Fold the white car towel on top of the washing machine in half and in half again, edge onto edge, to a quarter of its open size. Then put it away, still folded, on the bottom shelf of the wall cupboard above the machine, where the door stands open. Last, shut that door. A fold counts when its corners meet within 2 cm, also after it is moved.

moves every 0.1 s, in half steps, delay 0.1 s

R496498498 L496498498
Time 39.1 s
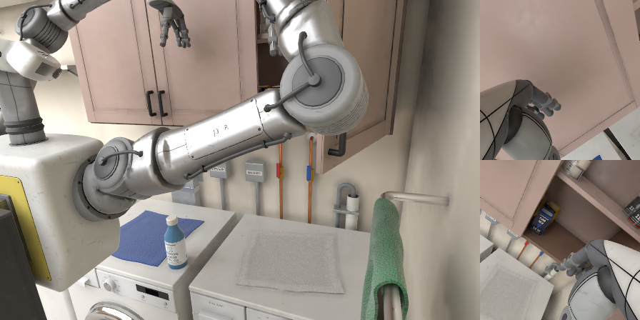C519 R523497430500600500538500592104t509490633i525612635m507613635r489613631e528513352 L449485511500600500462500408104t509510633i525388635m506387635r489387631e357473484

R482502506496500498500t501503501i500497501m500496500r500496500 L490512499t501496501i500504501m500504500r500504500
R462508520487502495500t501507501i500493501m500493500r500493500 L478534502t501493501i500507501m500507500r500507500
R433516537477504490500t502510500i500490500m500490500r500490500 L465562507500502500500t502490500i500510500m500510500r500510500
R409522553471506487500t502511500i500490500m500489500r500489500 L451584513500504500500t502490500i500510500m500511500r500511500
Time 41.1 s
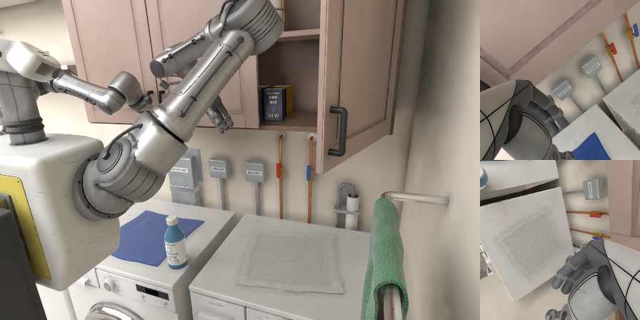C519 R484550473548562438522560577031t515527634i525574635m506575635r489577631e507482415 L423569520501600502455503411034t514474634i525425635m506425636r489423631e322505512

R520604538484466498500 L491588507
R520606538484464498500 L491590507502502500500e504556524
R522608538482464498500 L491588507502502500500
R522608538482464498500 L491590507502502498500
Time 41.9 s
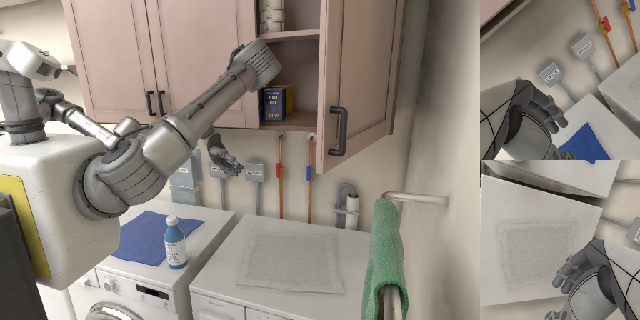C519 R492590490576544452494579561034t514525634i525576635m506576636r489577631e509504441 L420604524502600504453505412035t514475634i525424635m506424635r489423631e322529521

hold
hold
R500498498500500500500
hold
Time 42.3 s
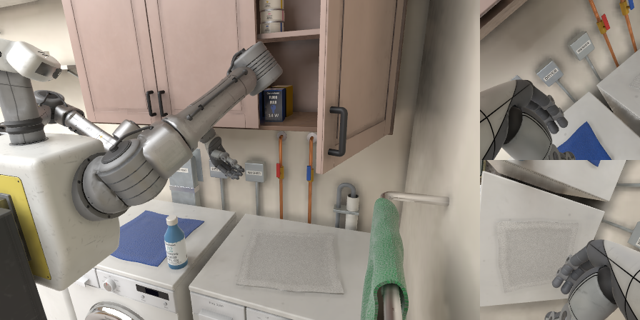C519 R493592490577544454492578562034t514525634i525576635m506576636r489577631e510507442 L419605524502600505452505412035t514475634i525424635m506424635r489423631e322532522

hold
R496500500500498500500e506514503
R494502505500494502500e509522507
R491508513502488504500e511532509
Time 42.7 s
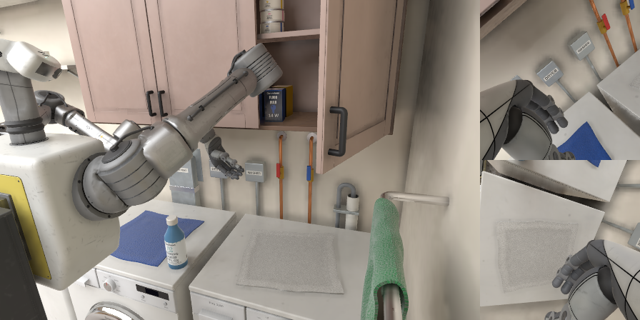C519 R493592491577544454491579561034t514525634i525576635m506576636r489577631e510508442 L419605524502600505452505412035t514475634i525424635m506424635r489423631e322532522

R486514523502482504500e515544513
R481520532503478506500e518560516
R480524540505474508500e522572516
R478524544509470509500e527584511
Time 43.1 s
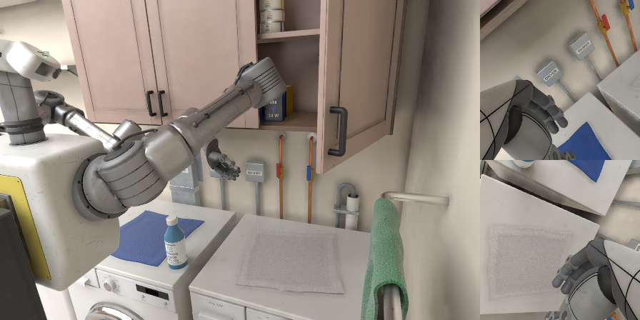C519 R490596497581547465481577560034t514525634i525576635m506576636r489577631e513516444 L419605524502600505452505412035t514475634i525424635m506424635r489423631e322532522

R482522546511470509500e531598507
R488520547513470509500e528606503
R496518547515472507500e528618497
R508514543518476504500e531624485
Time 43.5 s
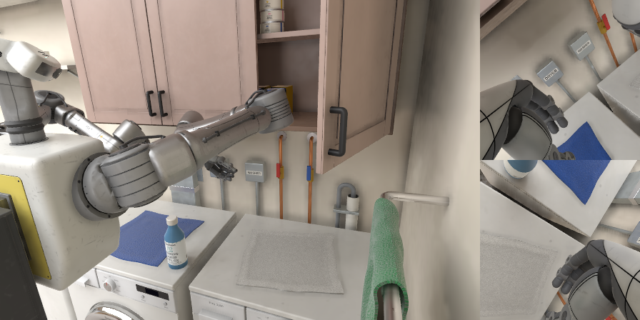C519 R486601508583555486463571560034t514525634i525576635m506576636r489577631e519534446 L419605524502600505452505412035t514475634i525424635m506424635r489423631e322532522

R526510538520482504500e526632477
R545508528522488502500e525634463
R564506516522494498500e520630454
R583508502520502494500e515626446
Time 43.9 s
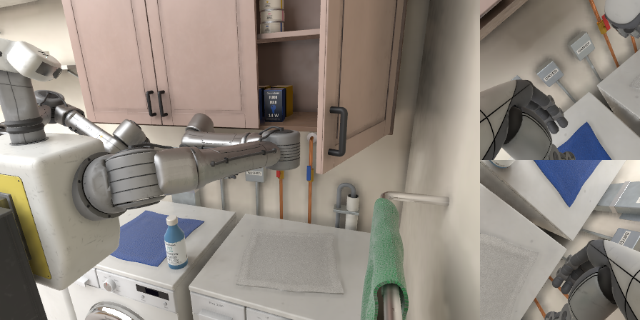C519 R493603517581558503454561565034t514525634i525576635m506576636r489577631e525559441 L419605524502600505452505412035t514475634i525424635m506424635r489423631e322532522

R599510486517508490500e509616443
R610510469513514487500e506610435
R616514453509516485500e501602430
R617516441506520483500e497592428
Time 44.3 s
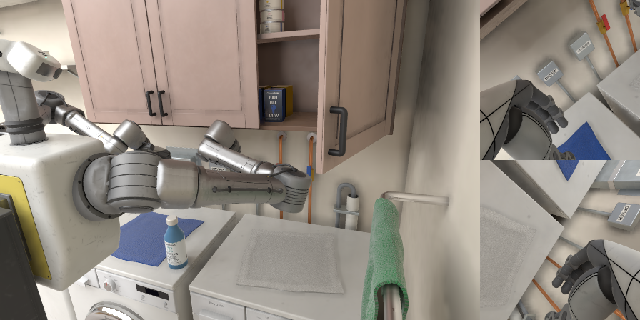C519 R513605514585553504462556574034t514525634i525576635m506576636r489577631e528583428 L420605524502600505452505412035t514475634i525424635m506424635r489423631e322532522

R614516431502522484500e495578430
R603514426500522484500e492566436
R589514425496520484500e491554445
R572512431497518486500e491544453
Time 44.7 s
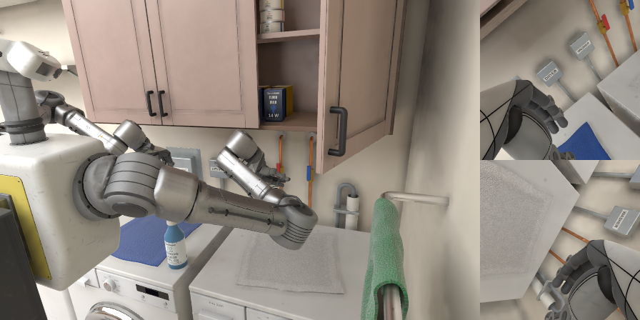C519 R536608499589545492478557579034t514525634i525576635m506576636r489577631e527599413 L420605524502600505452505412035t514475634i525424635m506424635r489423631e322532522

R555508442497516488500e493532465
R538504458497512490500e494520476
R520502476e495510490
R505500489
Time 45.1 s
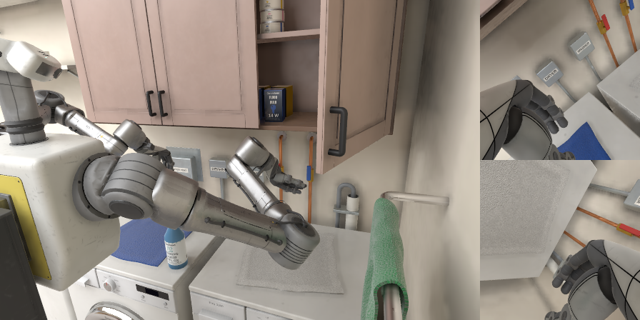C519 R548610489590539483489560579034t514525634i525576635m506576636r489577631e526606404 L420605524502600505452505412035t514475634i525424635m506424635r489423631e322532522

hold
hold
hold
hold
hold
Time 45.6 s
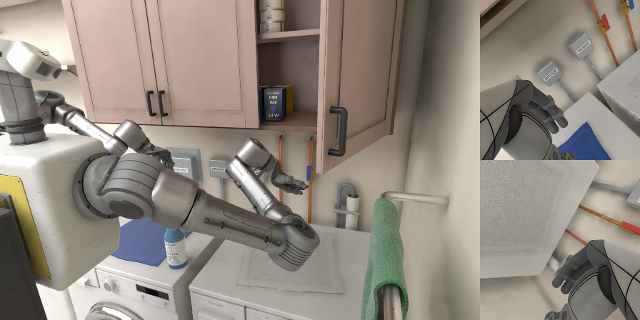C519 R548610488591538482490560579034t514525634i525576635m506576636r489577631e526607403 L420605524502600505452505412035t514475634i525424635m506424635r489423631e322532522

R496496498
R496496496
R496496496
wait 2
R503506492503504506500 L513504487
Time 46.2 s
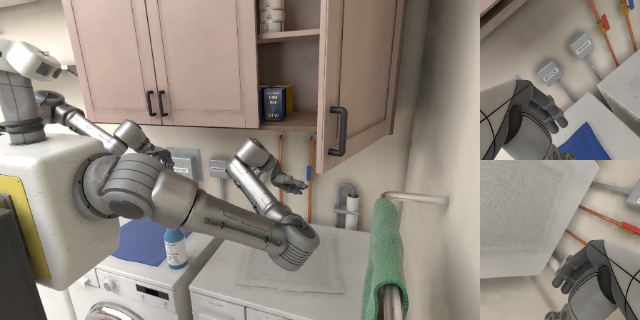C519 R547610488591538482490560579034t514525634i525576635m506576636r489577631e526607403 L420605524502600505452505412035t514475634i525424635m506424635r489423631e322532522

R509516485509510511500 L532510475e543506510
R516528476514514519500 L552518461500502500500e571512511
R521536468518518524500 L566522451e587516510
R523540466521520526500 L573526445500504500500e595524507
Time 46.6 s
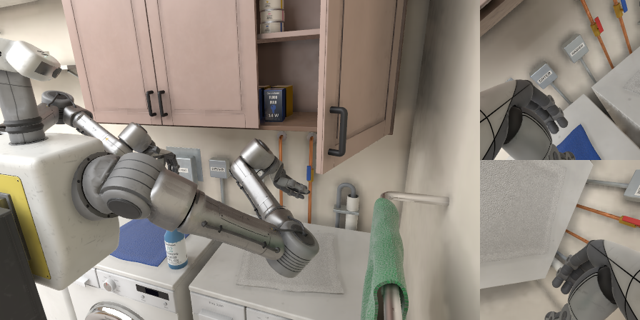C519 R550614485585548479490554584034t514525634i525576635m506576636r489577631e525609400 L427608519502600505452505413035t514475634i525424635m506424635r489423631e330533523

R523542466521520526500 L573524445e595526503
R521540466521518526500 L571524445500504498500e594526497
R519540464521518526500 L569526445
R519540466521520526500 L569526445
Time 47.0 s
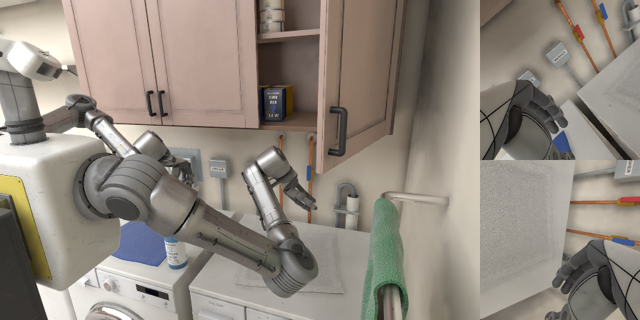C519 R554624478571567477493539592034t514525634i525576635m506576636r489577631e522615392 L443613508502600504450505414035t514475634i525424635m506424635r489423631e350537524

R521542466521520526500 L569530447502504500500
R521542466521520526500 L567538449e586534480
R521544466521520526500 L565544447500504498500e584536474
R521548466521518526500 L565552446
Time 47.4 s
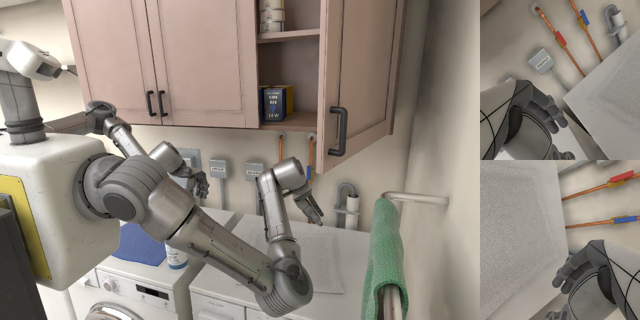C519 R558634471553582479500525597034t514525634i525576635m506576636r489577631e517622383 L457621498502600505448506415035t514475634i525424635m506424635r489423631e369544520

R521552466520518524500 L563562446
R521554464520518524500 L561574446
R519554466518518524500 L557580448e574568455
R519554468518516522500 L555582450e570562451
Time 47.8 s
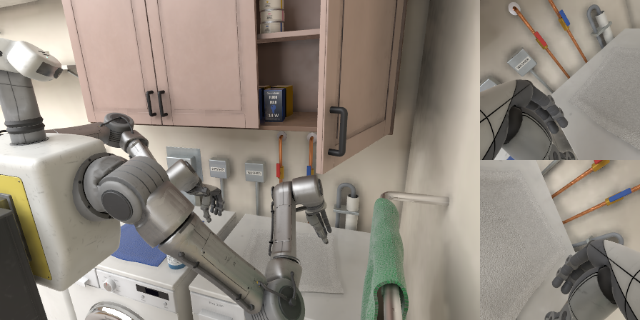C519 R562645464534593485510512599034t514525634i525576635m506576636r489577631e511627376 L471634487503600505447505415035t514475634i525424635m506424635r489423631e385555514

R519554468518516522500 L554584451e563566448
R519554468518516522500 L552586451e557570444
R519554468518518522500 L550586453e552576439
R517552470516516521500 L550584455e536600436
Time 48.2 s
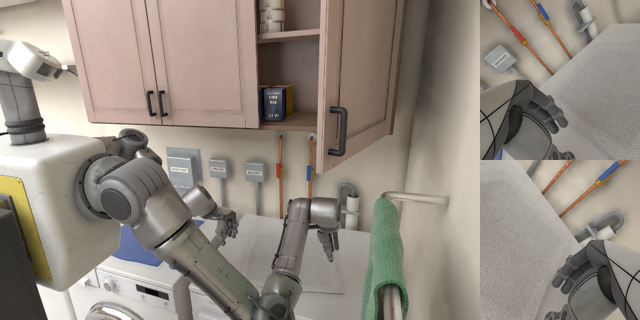C519 R566657459517598495520502598034t514525634i525576635m506576636r489577631e506632371 L483652477502600505447505415035t514475634i525424635m506424635r489423631e399568503

R515550470516516519500 L548578455e518620434
R512540477513512515500 L537564464e508610439
R508528481509510511500 L524546476e501580452
R503514490505504506500 L511524489e501544470
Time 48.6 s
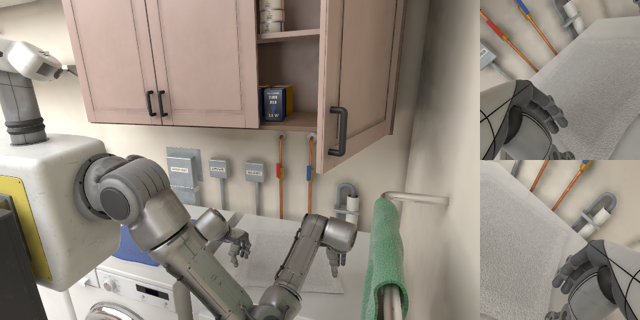C519 R569667454504600503529496595034t514525634i525576635m506576636r489577631e501635368 L492666469502600504447505415035t514475634i525424635m506424635r489423631e404589490

hold
R496498500500500500500
hold
hold
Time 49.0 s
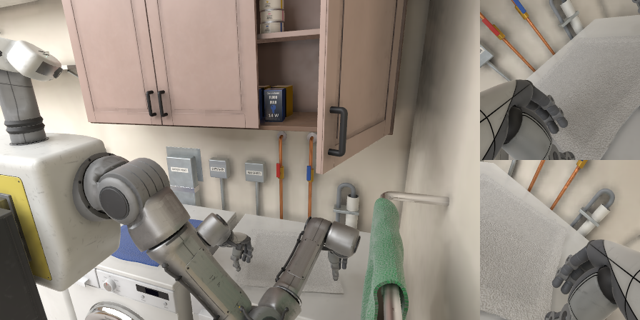C519 R570669453502600505532495595034t514525634i525576635m506576636r489577631e500635368 L494669468503600505447506415035t514475634i525424635m506424635r489423631e404594487

R498496498
L496498498
hold
L496496498
L496496498
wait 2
R498518500 L498518498
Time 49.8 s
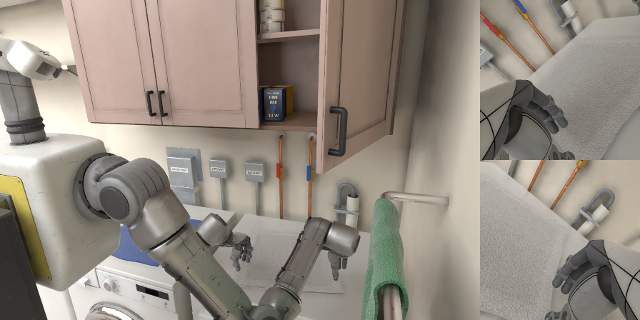C519 R570669453502600505531495595034t514525634i525576635m506576636r489577631e500635368 L493669468503600505447506415035t514475634i525424635m506424635r489423631e404594487

R498538502 L498540498e496538478
R500556502 L498558500500498500500e491556467
R500558502 L498560500e493552465
R500554502 L498552500e493546467
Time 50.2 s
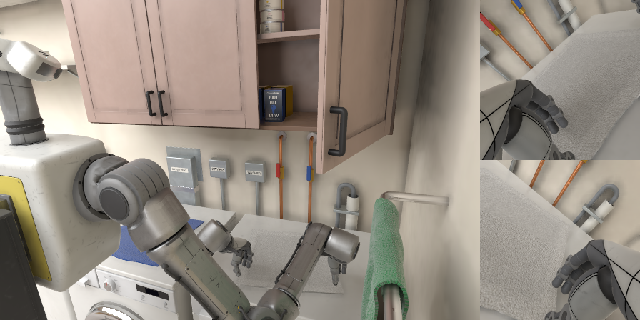C519 R570676454501600505531495595034t514525634i525576635m506576636r489577631e499637369 L493676468503600505448505415035t514475634i525424635m506424635r489423631e402600484

R498540500 L498540498e491544469
R498520500 L496522498e492530479
hold
Rm500500499
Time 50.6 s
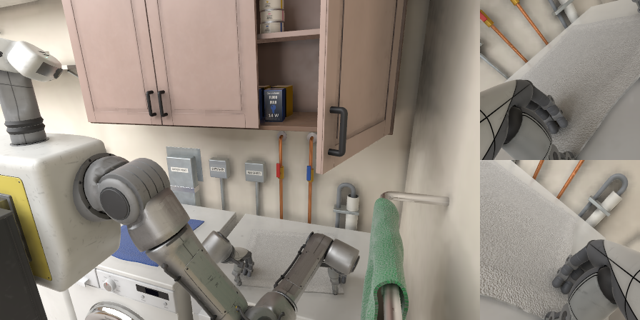C519 R570684454502600505531495595034t514525634i525575635m506576636r489577631e497638370 L494684468503600505448505415034t515474634i525424635m506424635r489423631e400608478

Lt500501501
Lm500501500
R498502498
R498504498
L498502500t500502500
R498504500m500500501 L498502500502498500500
R498506500
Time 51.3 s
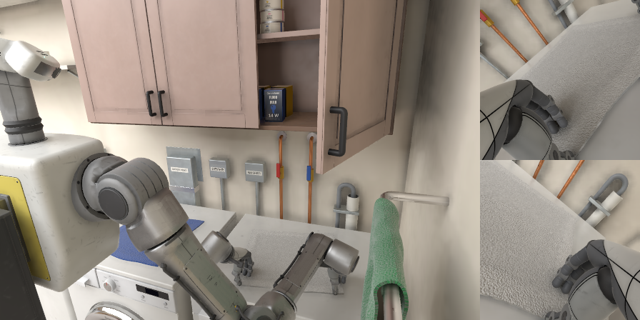C519 R570684454502600505531495595034t514526634i525576635m506576635r489577631e498638371 L493684468503600504448505415033t515473634i525424635m506424635r489423631e400608478

hold
Lt500502501
R498504498t500501500
Ri500501501
Lt500503501
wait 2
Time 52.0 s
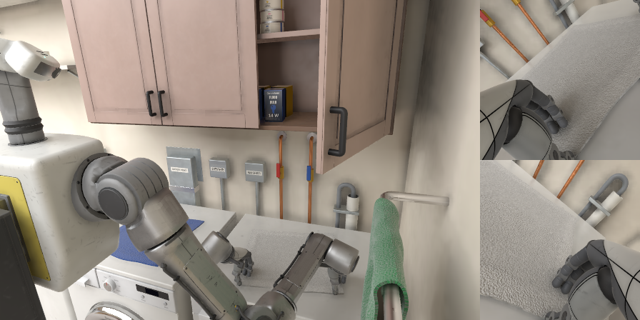C519 R570684454502600505531495595034t514526634i525575636m506576636r489577631e498637371 L493684468503600505449506414033t515474635i525424635m506424635r489423631e401609478

Rt500502500i500497500m500498500r500498500 Lt500499500i500502500m500502500r500502500
Rt501505500i500493500m500495500r500495500 Lt501495500i500505500m500505500r500505500
Rm500494500r500495500 Lt501494500i500505500
R496506500i500492499m500495500r500495500 Li500505500m500505500r500505500
Rt501504500i500492499m500495500r500495500 Lt501495500i500506500m500505500r500505500
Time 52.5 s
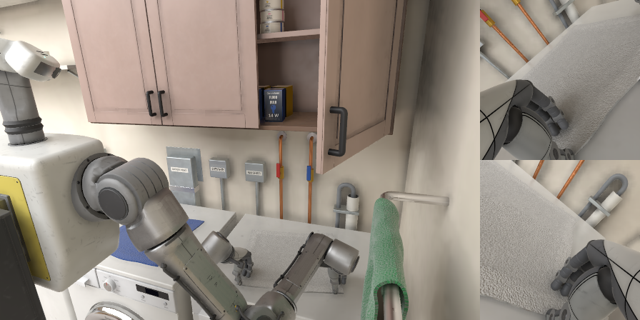C519 R570684454502600505531495595025t515530634i525570636m506571636r489572631e498638371 L493684468503600505449506414026t515470635i525428636m506428635r489428631e401609478

R496506498i500493499m500495500r500495500 Lt501495500i500506500m500505500r500505500
Rt501504500i500494500m500495500r500495500 Lt501495500i500506500m500505500r500505500
Rt501504500i500494500m500495500r500495500 Lt501495500i500507500m500505500r500505500
Rt501505500i500493500m500495500r500495500 Lt501494500i500507500m500506500r500505500
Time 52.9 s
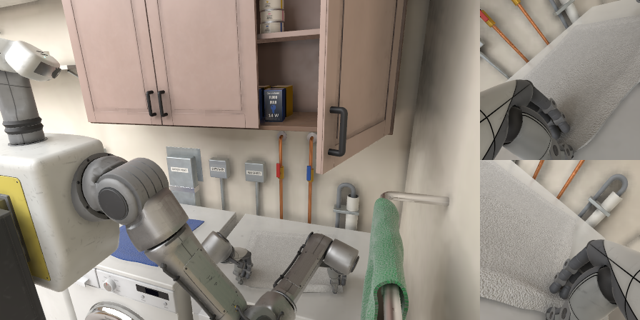C519 R570684454502600505531494595018t515531634i525565636m507566635r489566631e498638371 L493684468503600505449506414015t516465635i525434636m506433636r489434631e401609478

Rt501505500i500492499m500495500r500495500 Lt501494500i500507500m500506500r500505500
Rt500501500i499497499m500494500r500495500 Lt501494500i500508499m500506500r500505500
Rm500494500r500495500 Lt501494500i500508499m500506500r500505500
Ri499499499m500494499r500495500 Lt501493499i499508498m500507499r500505500
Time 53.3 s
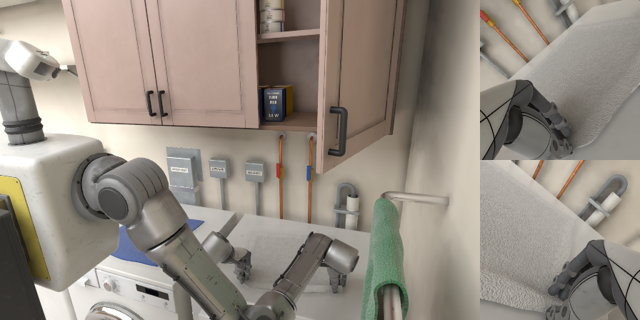C519 R570684454502600505531494595013t515532635i525561636m507561636r489560632e498638371 L493684468503600505449506414004t517461635i526441636m507439636r489440631e401609478

Rm500493499r500494500 Lt501492499i499507498m500507499r500505500
R498506496t502518495i499490496m499495497 Lt501496499m500507499r500505500
Rt504533488i497482493m499491495 Lt502487496i499505498m499504498r500505500
Rt506544479i496477489m499488493 Lt504471488i496513495m499509495
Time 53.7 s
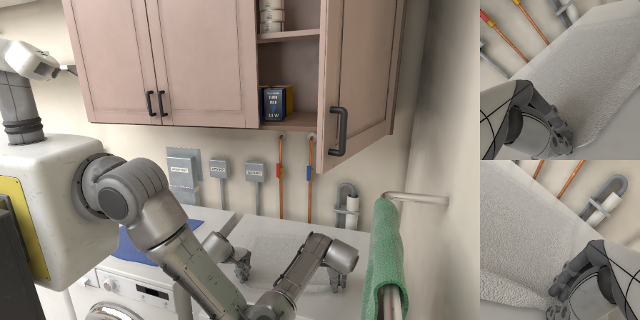C519 R570684454502600505531494595005t516535634i525557634m507557635r489554632e498638371 L493684468503600505449506414000t517460636i525447635m507443637r489446632e401609478

Rt504537481m499489494 Lt506457478i494519490m499513492
Rt504536481i496480490m499488494r500499500 L496502500t506456475i494521489m499515492
R498508498t504536481i496479489r500498500 Lt506457475
Rt504536481i496478489m499487494 Lt506458476
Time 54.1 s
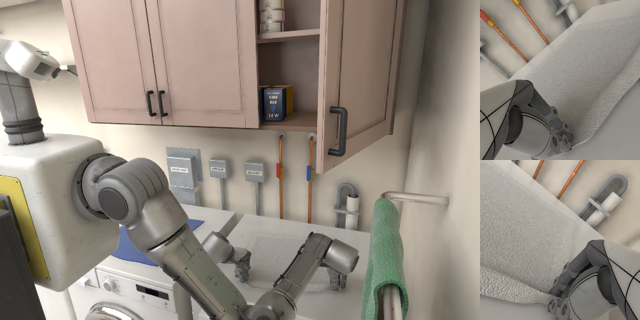C519 R570684454502600505531494595000t517541633i524556634m507557635r489553632e498638371 L493684468503600505449506414000t517456635i525449635m509442636r489449632e401609478

Rt504536482 Lt506458476
Rt504536482i495479490 Lt506458476
Rt505536481i495478489m499486493 Lt506457476
Rt505537481i495478489 L498496500t505464481i495516492m497511494r500497500
Rt505537481i495477489 L498490500t501486493i499500499m498499498r500492500
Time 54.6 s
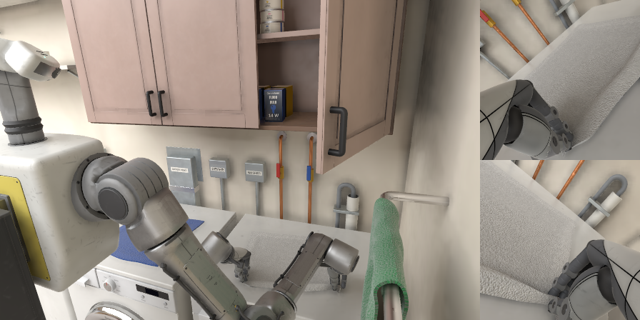C519 R570684454502600505532494595000t517541633i524556635m509557635r489551632e498637371 L493684468503600505449506414000t518455635i525449635m509442636r489449632e401609478

Rt505537481 L498486500t497512499i500481501m499487499r500480502
Rt505538480m496485493 L498486500t496521500i500477501m498487499r500479500
Rt505538480 L498484500t496525501i500476500m498482500r500484500
Rt505539480 L498482500t498514500i499482498m499490500r500491499
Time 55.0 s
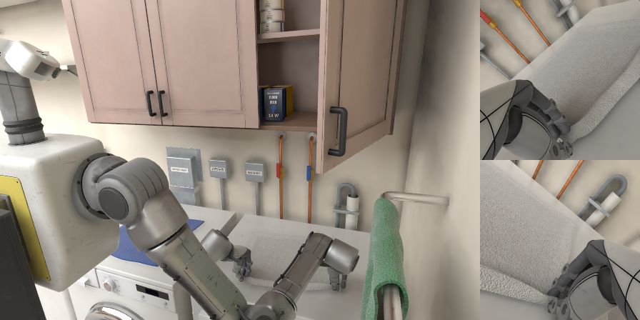C519 R570684454502600505532494595000t517540633i525555635m510557636r489551632e498637371 L493682468503600505449506414022t516468634i525430636m507430635r489429632e400608479

Rt505539480i494477489 L498478500t499503500i500495499m500495500
Rt505539480m496485493 L500478498i500501500
Rt505539479 L500478498m500501500
R496510496t505540479i494477488m496484492 L500482498
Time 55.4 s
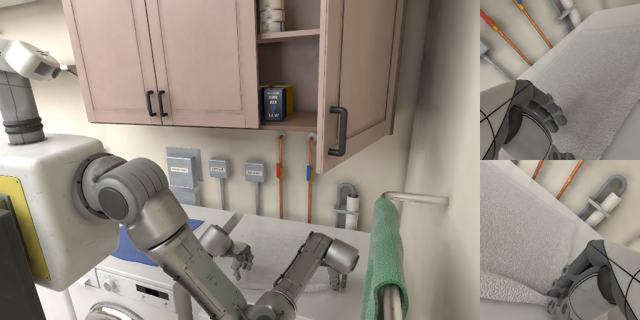C519 R570684454502600505532494595000t517540633i525554635m509556636r489551632e498637371 L493678468503600505449506414038t514476634i525421635m506422635r489423632e400607480

Rt505541479 L498488498
Rt505541479 L498494500
Rt505541479i494477488
Rt505541479i494476488
Rt505541479
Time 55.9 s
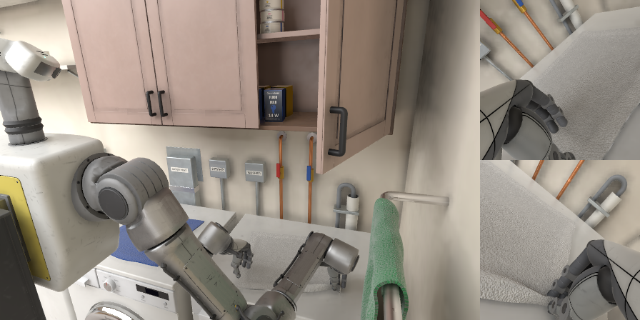C519 R570684454502600505532494595000t517540634i525554635m508556636r489551632e498637371 L493676468503600505449506414036t514475634i525423635m506423635r489423632e400606481

Rt506541479
Rt506542478m498483491
Rt506542478i493476487
Rt506542478
